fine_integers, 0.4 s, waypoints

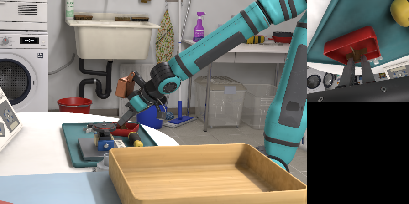R 498 -226 760, 51 -42 -75, 63 77 0, 14. Camera 874 1430 1217, -27 -94 -22, -96 27 5
49769,-22618,76002,8196,22969,-3150,1429

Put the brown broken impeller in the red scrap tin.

49709,-22634,74931,8199,22969,-3139,0
